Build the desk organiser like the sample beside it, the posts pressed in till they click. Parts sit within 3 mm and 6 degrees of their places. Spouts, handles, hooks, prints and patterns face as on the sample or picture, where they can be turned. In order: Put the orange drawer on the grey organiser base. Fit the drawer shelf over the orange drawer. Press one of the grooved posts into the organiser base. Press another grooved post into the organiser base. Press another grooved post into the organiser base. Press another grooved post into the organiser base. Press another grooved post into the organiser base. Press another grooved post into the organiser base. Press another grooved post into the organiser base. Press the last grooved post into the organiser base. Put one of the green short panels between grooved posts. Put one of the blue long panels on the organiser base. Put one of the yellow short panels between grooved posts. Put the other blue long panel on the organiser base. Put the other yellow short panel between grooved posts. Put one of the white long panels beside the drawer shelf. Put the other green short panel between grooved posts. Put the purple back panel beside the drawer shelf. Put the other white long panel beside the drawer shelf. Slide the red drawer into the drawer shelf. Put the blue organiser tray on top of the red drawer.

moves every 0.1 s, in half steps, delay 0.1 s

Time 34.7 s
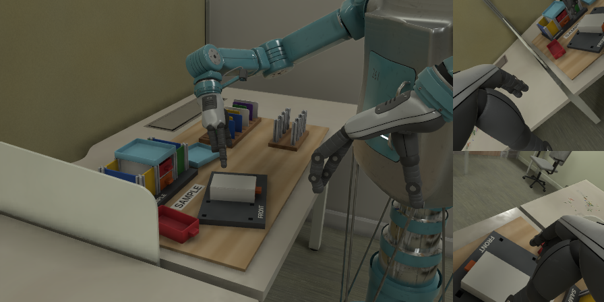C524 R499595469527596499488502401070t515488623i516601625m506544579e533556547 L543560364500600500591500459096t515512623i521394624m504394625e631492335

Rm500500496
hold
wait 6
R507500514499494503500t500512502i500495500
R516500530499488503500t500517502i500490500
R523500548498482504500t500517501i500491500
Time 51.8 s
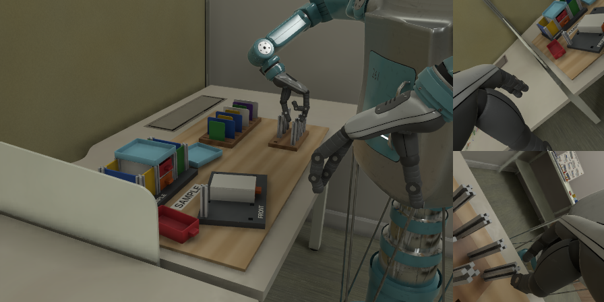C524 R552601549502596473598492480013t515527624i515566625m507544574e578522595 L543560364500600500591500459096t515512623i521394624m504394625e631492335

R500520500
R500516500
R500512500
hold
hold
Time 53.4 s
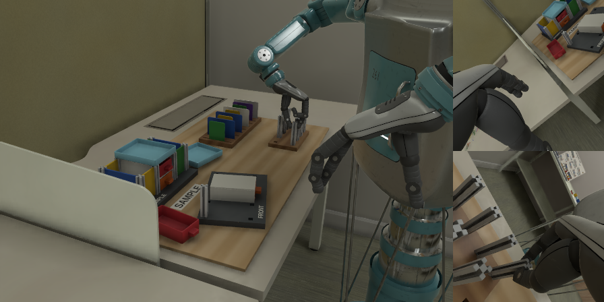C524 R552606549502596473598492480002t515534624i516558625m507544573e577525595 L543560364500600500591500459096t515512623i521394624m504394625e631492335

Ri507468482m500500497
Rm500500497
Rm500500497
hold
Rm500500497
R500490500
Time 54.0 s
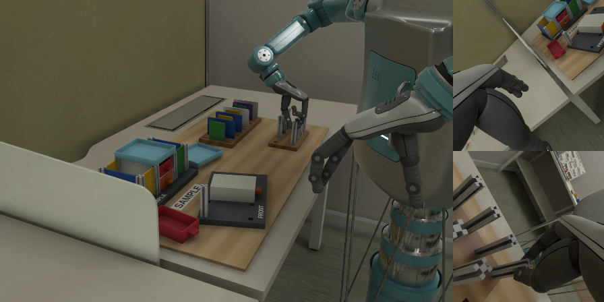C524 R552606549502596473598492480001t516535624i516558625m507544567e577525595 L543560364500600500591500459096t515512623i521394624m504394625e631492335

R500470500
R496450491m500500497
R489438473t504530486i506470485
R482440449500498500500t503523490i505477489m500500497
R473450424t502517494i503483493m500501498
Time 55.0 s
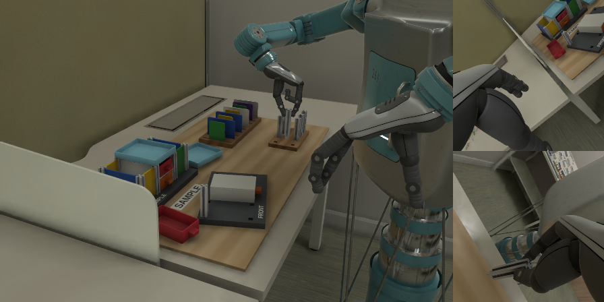C524 R541587520503596473598492482002t515535624i516558625m507545562e564540587 L543560364500600500591500459096t515512623i521394624m504394625e631492335

R462494398497498499500
R462498398497498499500
R462500398t502518494i503483494
R462500398498498501500t502520493i503481493m500500501e433512415
R462502398498498501500t503523491i503478490e434496417
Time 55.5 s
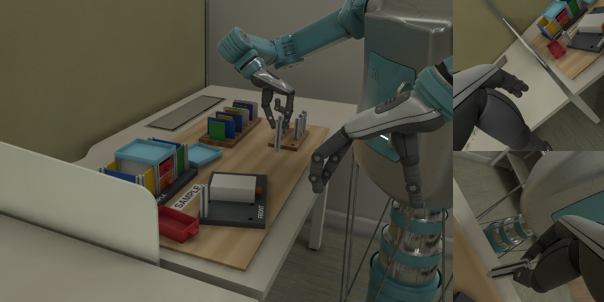C524 R530587490505596472598491485002t515535624i517558626m507545562e540555561 L543560364500600500591500459096t515512623i521394624m504394625e631492335

R463504399498498501500t504526489i504474488e442496411
R463506399498498501500t504529487i503471485
R463508399498498501500t506532485i503469483
R463512399498498501500t507534483i506468482
R461520400498498501500
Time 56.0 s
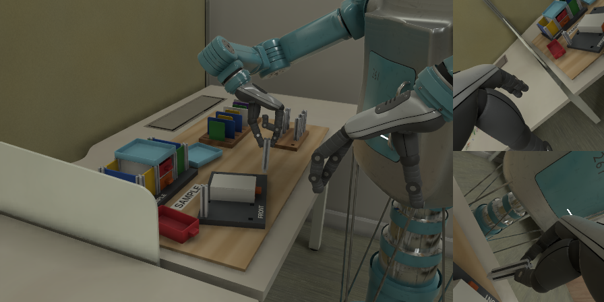C524 R522588466505596472599491487001t514535624i516557625m507545563e530555541 L543560364500600500591500459096t515512623i521394624m504394625e631492335

R463528402500498500500e476480398
R468536413498498501500e481474411
R474542433498498501500
R482542459
R491536480
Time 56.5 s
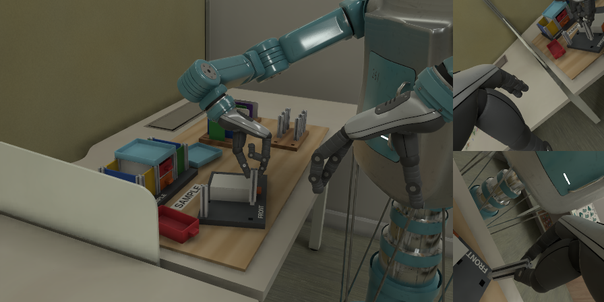C524 R514597444507596472599490490001t515535624i516558625m507545563e525551515 L543560364500600500591500459096t515512623i521394624m504394625e631492335

R497526495
R500512500
R500504500
hold
hold
R500502500500504500500
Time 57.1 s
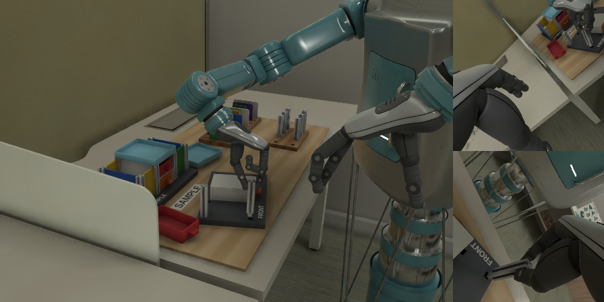C524 R513601443506596472599490490001t515535624i516558625m507545563e526552511 L543560364500600500591500459096t515512623i521394624m504394625e631492335

R500506500501508497500
R500508500
R500506500
R502508499
R500512500
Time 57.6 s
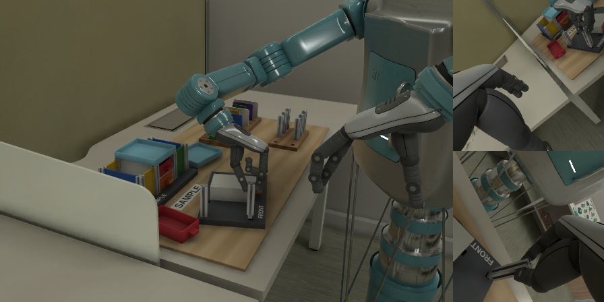C524 R513603443507596472598489486001t515535624i516558625m507545563e526553512 L543560364500600500591500459096t515512623i521394624m504394625e631492335

R500510500
Rt508533483
hold
hold
R500502500
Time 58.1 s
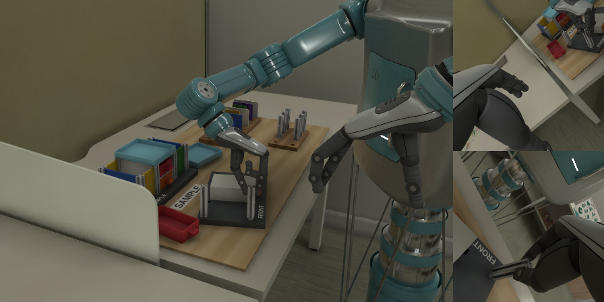C524 R513604443507596472598489486001t517535624i516558625m507545563e526554511 L543560364500600500591500459096t515512623i521394624m504394625e631492335

R500506500
R500512500
R500514500
R500514500
R500516500
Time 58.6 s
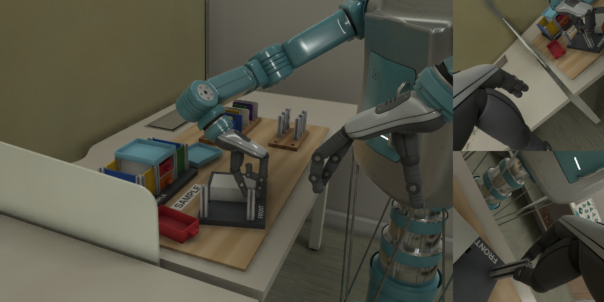C524 R513606442507596472598489486001t516536624i516558625m507545563e527554511 L543560364500600500591500459096t515512623i521394624m504394625e631492335

R499520503
R499524503502502499500t506532484
R499528503t504532484
R499530503
R497500499500500500500
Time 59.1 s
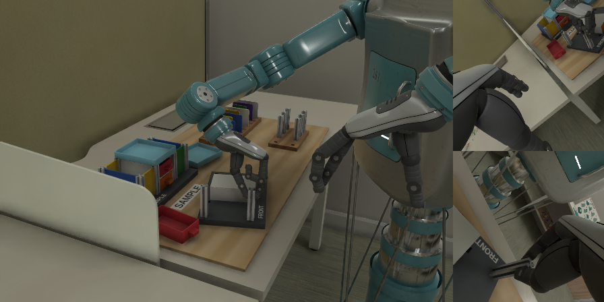C524 R513607442507595471598489486000t515537623i516559625m507546563e527554510 L544560364500600500591500459096t515512623i521394624m504394625e631492335

R500500500
hold
hold
hold
hold
R500500500
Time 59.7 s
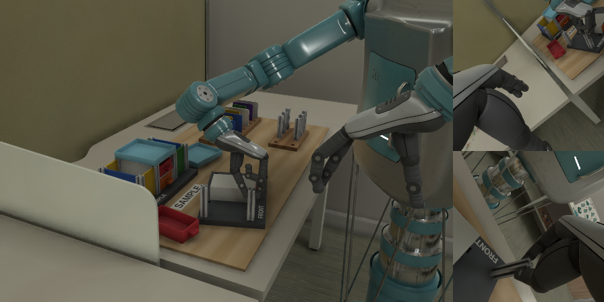C524 R513606442507596471598489486001t516536623i516559625m507546563e527555511 L543560364500600500591500459096t515512623i521394624m504394625e631492335

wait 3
Rt503530486i506468483
Rt501515495i503484494
Rt500499500i499500500
Ri499501500
Rt500499500i499501500
Rt500499500i500501500
Rt501497499i500503499
Rt500494500i500506499m500500503
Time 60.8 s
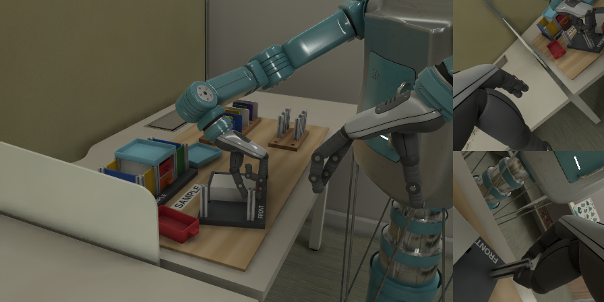C524 R513606443507596471598489486005t515534624i515561626m507546563e527555511 L543560364500600500591500459096t515512623i521394624m504394625e631492335

Rm500498507
Ri500503500m500497506
Rm499499506
R500490500m499501504
R500472500503500501500i500499500m500501504
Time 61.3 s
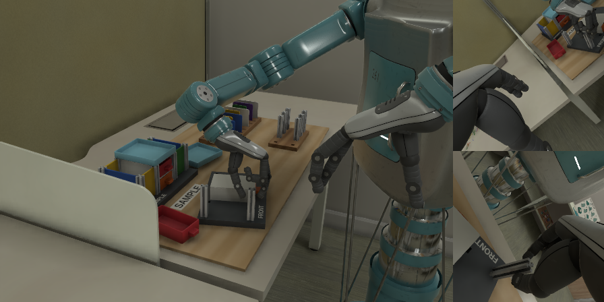C524 R513606442507596471598489486012t515528624i515567625m506543570e527554511 L543560364500600500591500459096t515512623i521394624m504394625e631492335

R503454512503502501500m500500502
R510444529m500500502
R520448554503506501500
R530462576506508498500m500500501
R536476592508508497500
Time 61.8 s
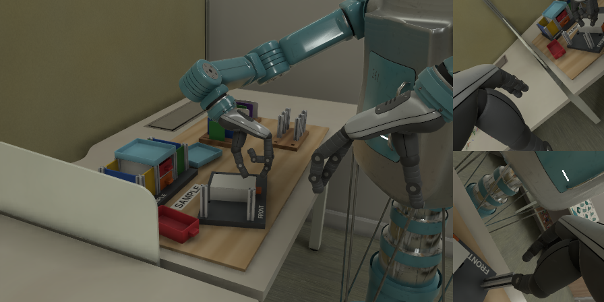C524 R515595448505596473598490483012t515528624i516566625m506544574e525553520 L543560364500600500591500459096t515512623i521394624m504394625e631492335

R537484598506508498500e520504605
R537488598506510498500e525498604
R537490598508510497500
R536494596508510497500
R536496596508508497500
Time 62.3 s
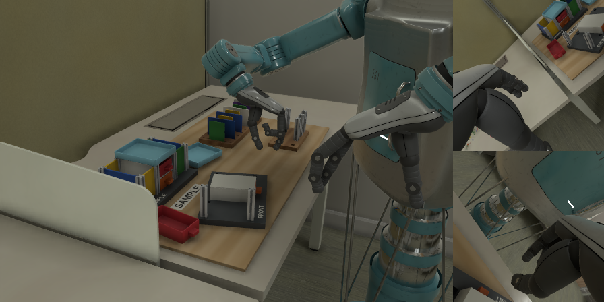C524 R524590474504598479596491474012t515528624i516566625m506544574e531554547 L543560364500600500591500459096t515512623i521394624m504394625e631492335

R537496598508508497500
R537498598507510496500
R536500596506510498500
R536500596506508498500
R537500598508508497500
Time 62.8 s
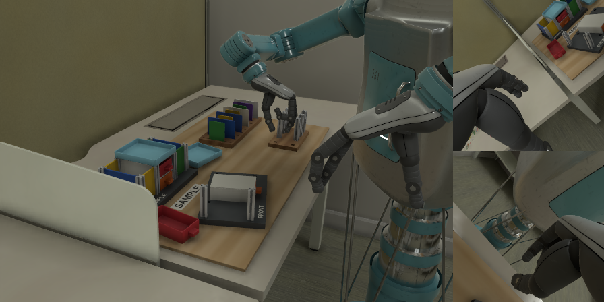C524 R534589500503599484593491465012t515528624i516566625m506544574e546550571 L543560364500600500591500459096t515512623i521394624m504394625e631492335

R537500598507510496500
R536502596508510497500
R536504596508510497500
R536506596508510497500
R537506598507508496500
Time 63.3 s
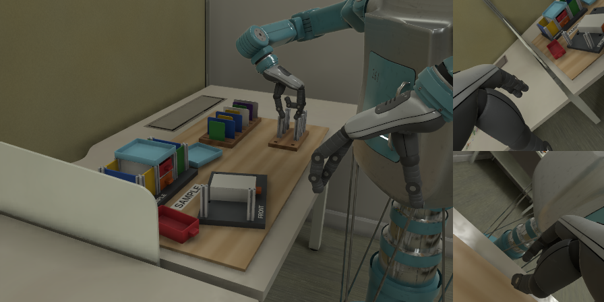C524 R544590526504599490589492456012t515528624i516566625m506544574e565536589 L543560364500600500591500459096t515512623i521394624m504394625e631492335

R536508596508508497500
R535514597508510497500
R531518588506508498500
R527522571503506498500
R519524550503504498500
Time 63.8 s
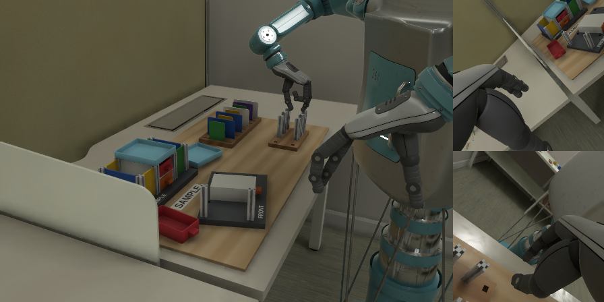C524 R553593551506600495585492448012t515528624i516566625m506544574e581516596 L543560364500600500591500459096t515512623i521394624m504394625e631492335

R510524529503504498500
R505518514
hold
hold
hold
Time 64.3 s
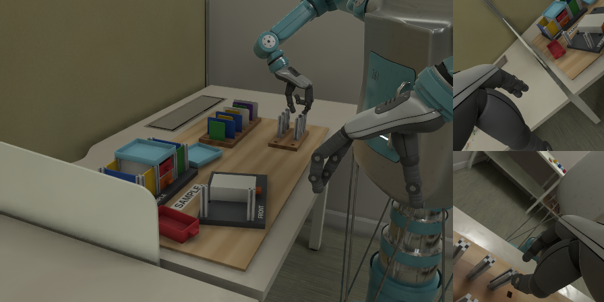C524 R556598559507600496584492446012t515528624i516566625m506544574e582513596 L543560364500600500591500459096t515512623i521394624m504394625e631492335

hold
R500502500
R499510498498504501500
R499518498498508501500
R500522500
R500522500500504500500
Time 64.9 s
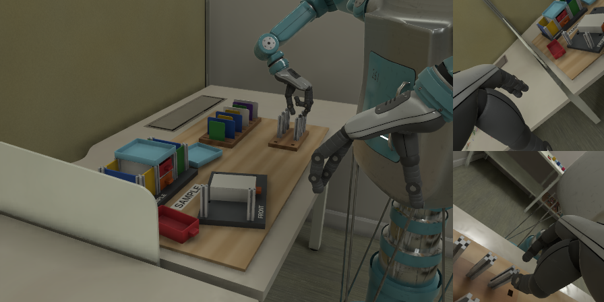C524 R556600558507600495582492443012t515528624i516566625m506544574e582514596 L543560364500600500591500459096t515512623i521394624m504394625e631492335

R500522500
R500522500
R500518500
R500512500
R500506500
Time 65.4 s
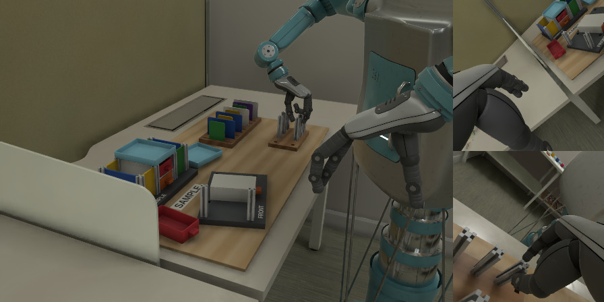C524 R556605558507600495581492442012t515528624i516566625m506544574e581517596 L543560364500600500591500459096t515512623i521394624m504394625e631492335

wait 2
Rt500501500i499499500
Rt500503500i500497500
Ri500496500
Rt500503500i500496500
Rt500503500i500496500
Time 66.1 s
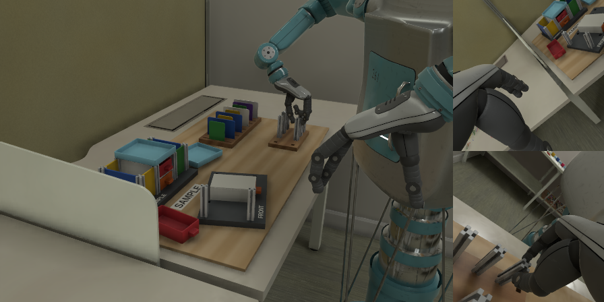C524 R556606558506600495581492442008t515530624i515563625m506544574e581517596 L543560364500600500591500459096t515512623i521394624m504394625e631492335

Ri500496500
Rt500503500i501496500
Ri501496500
Rt500505499i501494498
Rt502518494i503482493m500500497
Rt503530487i505471485
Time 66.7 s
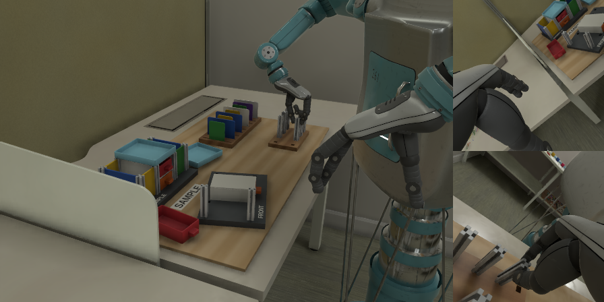C524 R556606558506600495581492442004t515532624i516559626m506544574e581517596 L543560364500600500591500459096t515512623i521394624m504394625e631492335

Rt504533484i506470483m500500497
Rt505533484i506469483m500500497
Rm500500497
Rm500500497
Rm500500497
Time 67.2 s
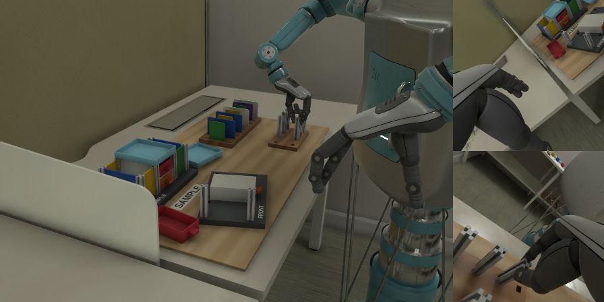C524 R556606558506600495581492442001t515535623i516557625m506544570e581517596 L543560364500600500591500459096t515512623i521394624m504394625e631492335

hold
R500496500m500500497
R500480500
R498460497m500500497
R490442485500504500500
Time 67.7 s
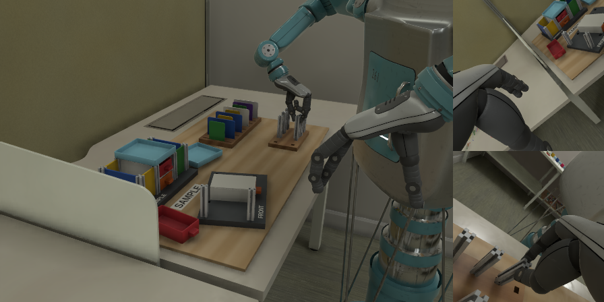C524 R556602558506600496581492442001t515535623i516557625m507544565e582515596 L543560364500600500591500459096t515512623i521394624m504394625e631492335

R480432467500510500500
R463438445500518500500m500501499
R451450427498524501500
R443462416497526499500
R441472412497528499500
